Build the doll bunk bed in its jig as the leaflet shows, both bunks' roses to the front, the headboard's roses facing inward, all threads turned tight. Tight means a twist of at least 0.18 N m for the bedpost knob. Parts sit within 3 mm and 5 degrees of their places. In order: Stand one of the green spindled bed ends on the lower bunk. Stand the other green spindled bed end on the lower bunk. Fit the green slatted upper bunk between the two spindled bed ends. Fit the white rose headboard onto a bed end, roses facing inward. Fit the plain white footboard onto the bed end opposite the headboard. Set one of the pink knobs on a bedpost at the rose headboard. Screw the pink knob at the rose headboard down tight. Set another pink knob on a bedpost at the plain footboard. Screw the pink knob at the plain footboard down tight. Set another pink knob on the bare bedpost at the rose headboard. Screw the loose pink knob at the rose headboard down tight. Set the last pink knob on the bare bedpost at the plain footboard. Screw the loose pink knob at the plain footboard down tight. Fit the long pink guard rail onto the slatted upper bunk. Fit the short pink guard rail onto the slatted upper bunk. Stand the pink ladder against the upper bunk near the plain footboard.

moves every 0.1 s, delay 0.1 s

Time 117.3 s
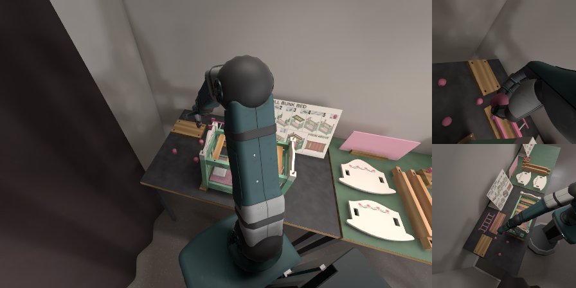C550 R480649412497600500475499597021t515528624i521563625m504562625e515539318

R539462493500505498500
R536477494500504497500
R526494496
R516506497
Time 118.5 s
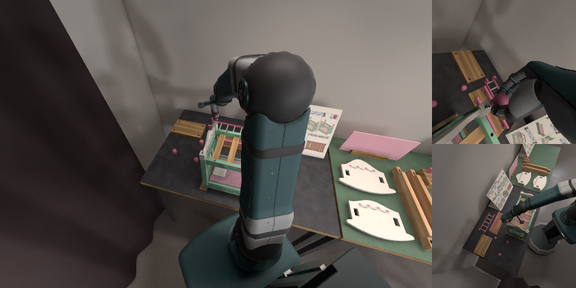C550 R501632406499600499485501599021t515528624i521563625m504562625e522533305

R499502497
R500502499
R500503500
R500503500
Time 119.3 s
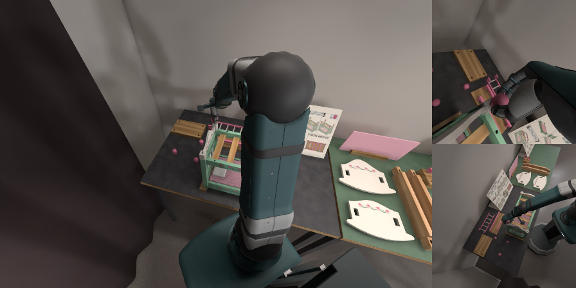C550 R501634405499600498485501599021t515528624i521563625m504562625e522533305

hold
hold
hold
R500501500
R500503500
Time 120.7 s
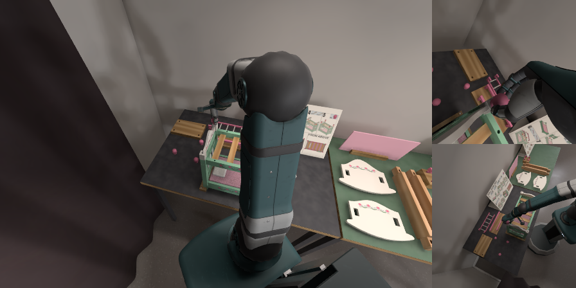C550 R501636405499600498485501599022t515526625i521564626m504563626e522533306

Rt500495500i500507500m500508500
hold
Rt501500500
hold
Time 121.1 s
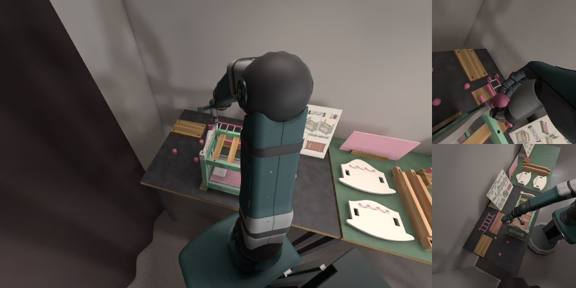C550 R501636405499600498485501599034t514522625i521570626m504570626e522533306

hold
hold
R499500500497496497500
R498500501491489491500m501500500
R497500503484479485500
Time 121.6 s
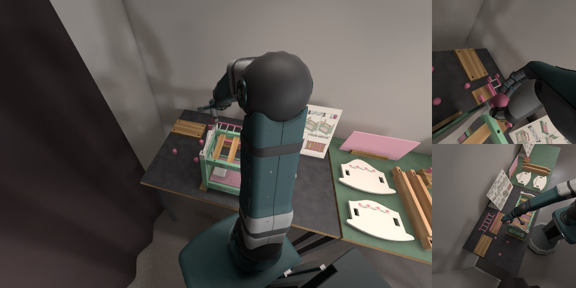C550 R501636405500600497483503599034t515523625i521571626m503571626e522533306

R496500504478468481500
R495500504476461481500
R495500502476457483500
R496500499479455487500
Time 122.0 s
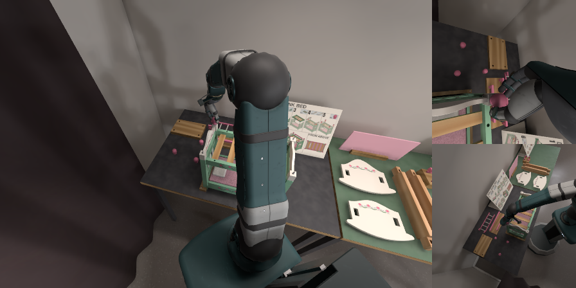C550 R500636405531592476450537578034t515523625i521571626m504571626e518539318

R497500498483452491500
R498500496489450494500
R499500495495449497500
R501500494498448499500
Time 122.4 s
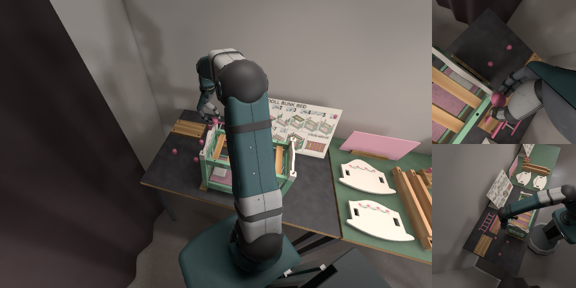C550 R500635404558580487422559520034t515523625i521571626m504571626e514546328

R502500494499449500500
R502500495500449500500
R503500496500448500500
R504500496500447500500
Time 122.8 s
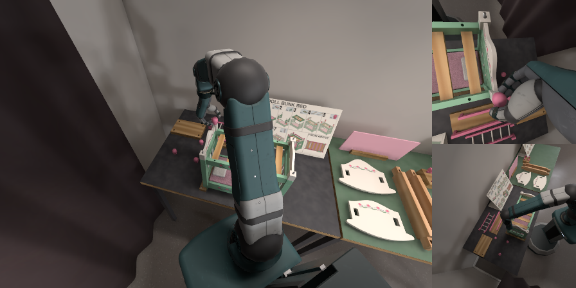C550 R500636404553580529430560462034t515523625i521571626m504571626e514543324

R505500496500447500500
R505500497500448500500
R506499499500449500500
R504499500500460500500
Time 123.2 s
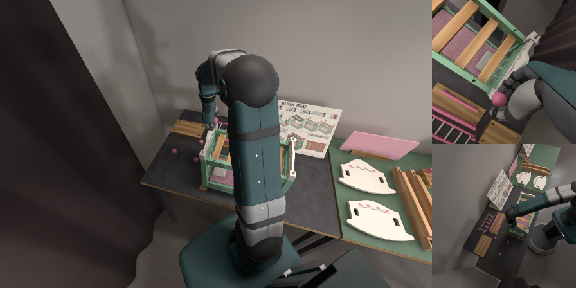C550 R501636404518580558476560424034t515523625i521571626m504571626e516540318

R502501500499480500500
hold
R500500500
hold
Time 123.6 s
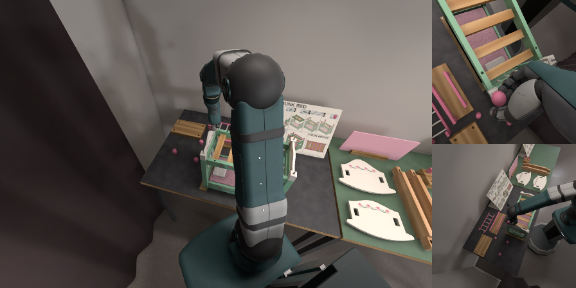C550 R501636404496580560505560420034t515523625i521571626m504571626e517539317

hold
hold
hold
hold
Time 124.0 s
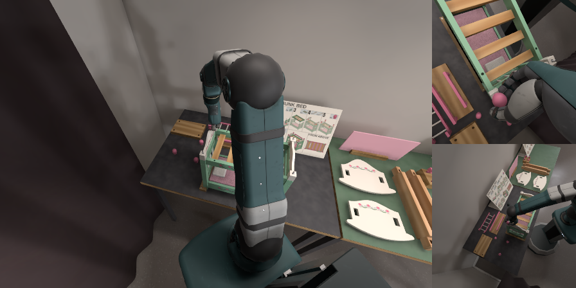C550 R501635404497580560504560420034t515523625i521571626m504571626e517539317

hold
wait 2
R500501500t500503500i500496500m500497500
R500502500500501500500t500506500i500493500m500494500
R500503500500503500500
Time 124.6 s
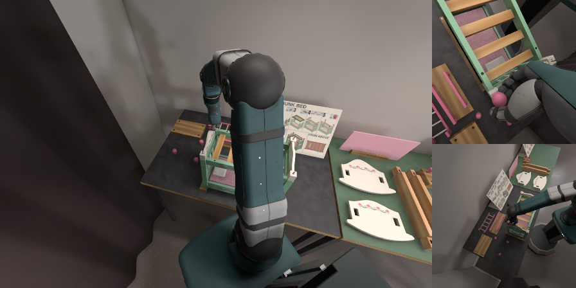C550 R501636404497580560504560420032t515524625i521570626m504570626e517539317

R499502500500506500500t500505500i500498500m500494500
R498502501500514500500t500504499i500496499m500498499
R497502501500525500500t501511497i500493498m500497498
R495502502500540500500t501516495i500489496m500495497
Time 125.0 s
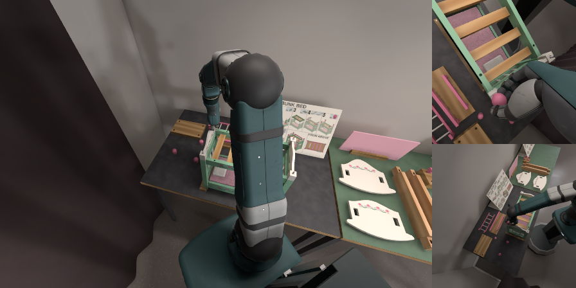C550 R501636403503580560496560420026t515526625i521566626m504566626e516539318

R494502503501553500500t501516496
R494501504501560500500t502516496i499490497
R495501506501561500500
R496501507500561500500
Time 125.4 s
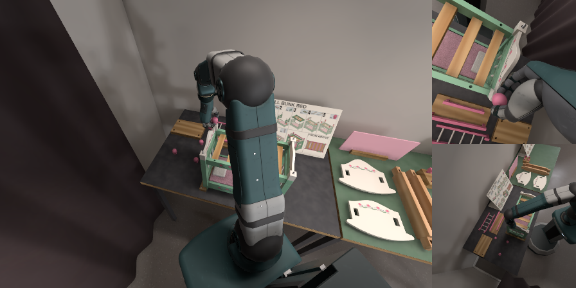C550 R500636404541580544446560441024t515527624i522564625m504566625e514542322

R498501507500561500500
R500501508501561500500
R501501507501560500500
R503501507501560500500
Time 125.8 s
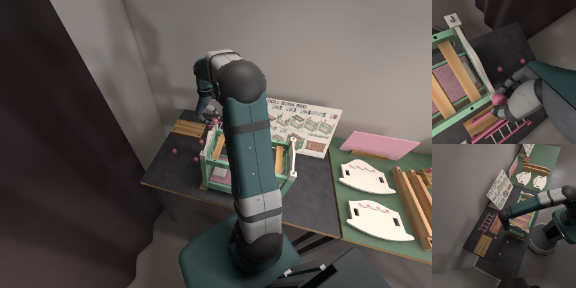C550 R500636404560580496420560504024t515527624i521565625m504566625e513546328

R504501506501561500500
R505501505500561500500
R506501504500560500500
R507501503500560500500
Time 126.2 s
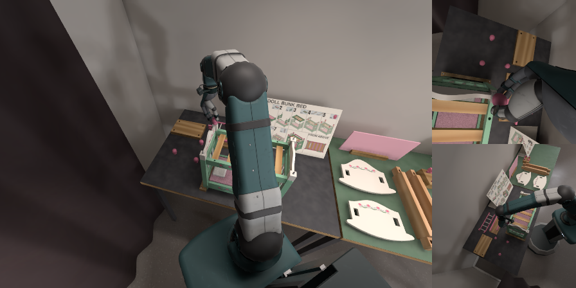C550 R500636405536580452452560564024t515527624i521564625m504566625e515549332

R508501501500561500500
R508501499500561500500
R507501497500560500500
R506501496500560500500
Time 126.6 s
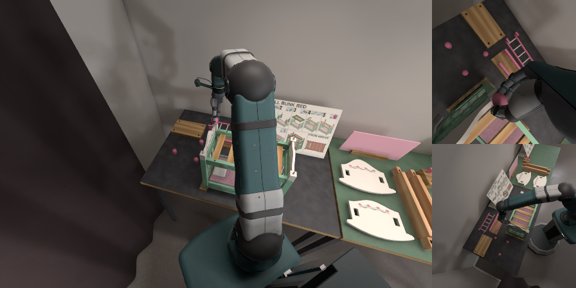C550 R501636405486580441519560578024t515527625i521564625m504566625e519547330

R505501495500561500500
R504501494500561500500
R503501493499561500500
R501501492499560500500
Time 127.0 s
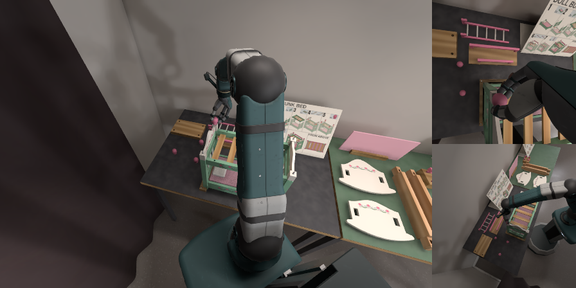C550 R502636405446580474571560536024t515527624i521564625m504566625e521542324

R499501492499560500500
R498501493499561500500
R496501494499561500500
R495501494499561500500
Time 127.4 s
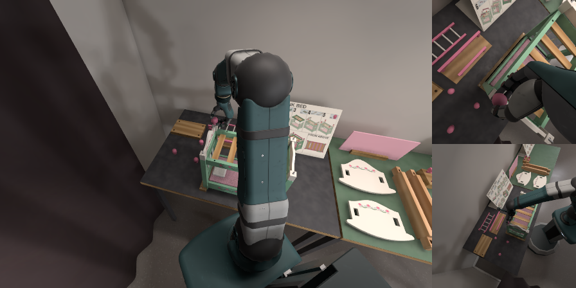C550 R502636404445580524573560468024t515527625i521564625m504566625e520539318

R494501496500557500500
R496501498500536500500
R498501500500514500500
hold
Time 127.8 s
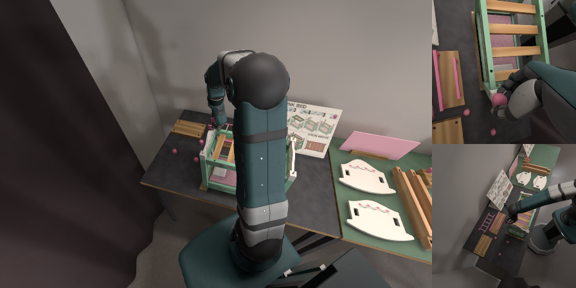C550 R502637404476580555532561427024t515526625i521564625m504566625e518538316

hold
R499499501500496500500t502513497i499493498m500497500
R500498501500492500500t501504499i500498499m500499500
R502497501500482500500t500499500i500501500m500501500
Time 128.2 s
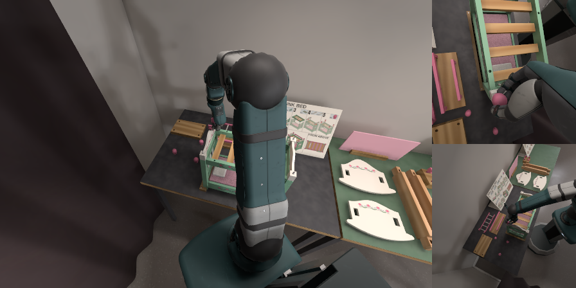C550 R501636404476580555531560427024t515527625i521565625m504566625e518538316

R503496502500470500500t499496500i500502500m500503500
R504497504500456500500t499495500i500503500m500504500
R503498506501446500500
R503500506500441500500m500501500
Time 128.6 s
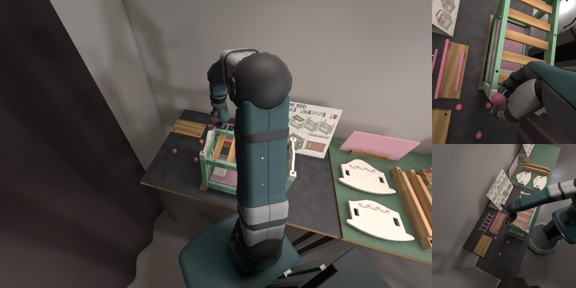C550 R502635404456580541558560445031t515524625i521569626m504569625e519538317

R501500506500440500500
R500501506500440500500
R498500507501440500500
R497500506501440500500i500499500
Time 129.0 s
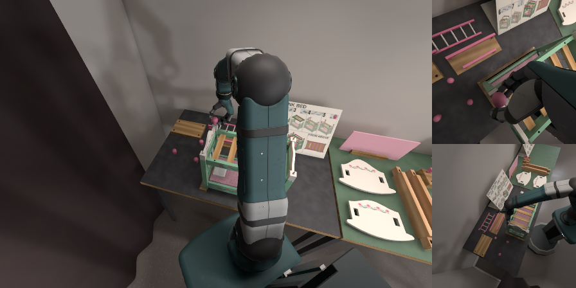C550 R502635405440580493579560508034t515522624i521570626m504570625e521541321

R496500505500440500500
R496500504500440500500
R495500503500440500500
R494500501500440500500
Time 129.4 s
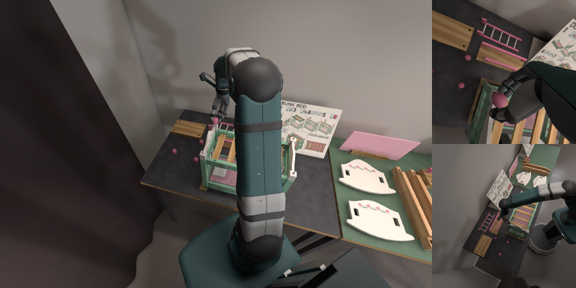C550 R501635405466580450545560566034t515522624i521570626m504570625e520545328

R493500500500440500500
R493500499500440500500
R494500497500439500500
R495500496500440500500
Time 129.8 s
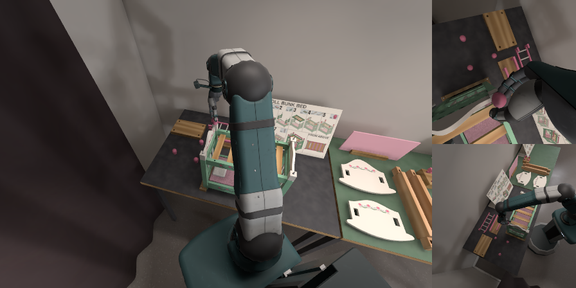C550 R501635405516580442478560577034t515522624i521570626m504570625e517548331

R496500495500440500500
R496500494500440500500
R498500493500440500500
R499499493500440500500
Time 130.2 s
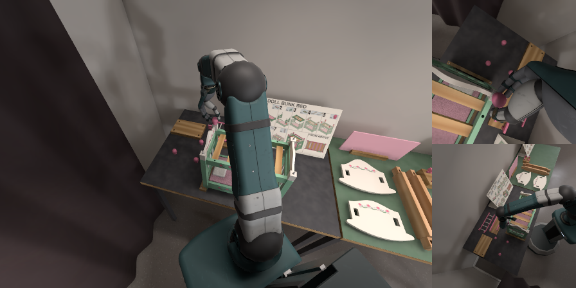C550 R500635405555580475427560533034t515522624i521570626m504570625e514547330

R501499494500440500500i500501500
R502500494500440500500
R504500495500440500500
R505499495500440500500t500501500
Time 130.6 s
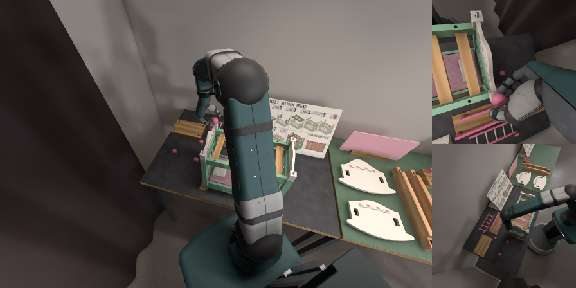C550 R500635404554580526428560466034t515522624i521570626m504570625e513543324

R506500496499440500500
R506500498499440500500
R506500499500444500500m500501500
R504500499500464500500
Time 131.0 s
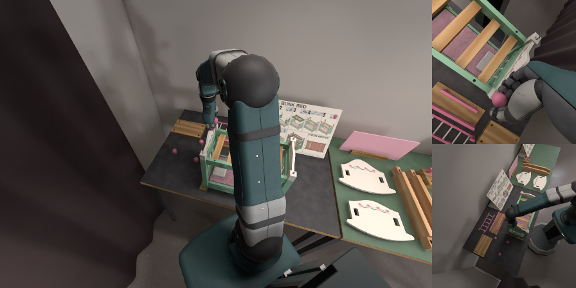C550 R501635404515580558479560423033t515522624i521571626m504570625e516539318

hold
R499500501500498500500
hold
Rt500506500i500494500m500495500
